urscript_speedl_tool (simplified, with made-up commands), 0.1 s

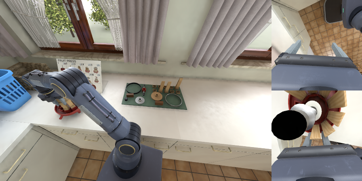R -515 515 369, 0 100 1, 98 0 21, 33. L -503 278 -106, 1 100 0, 86 -1 -51, 110. Base. Head -74 46. Camera 662, 0 72 69, 100 0 0

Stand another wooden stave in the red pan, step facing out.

right: speedl(in_tool([-0.052, 0.001, -0.059, 0.00, 0.00, 0.00]), a=5)
right: rq_move(178)
left: speedl(in_tool([0.001, -0.003, 0.001, 0.00, 0.00, 0.00]), a=5)
left: rq_move(0)
set_base([0.000, 0.000, 0.00])
set_head([0.00, 0.00])
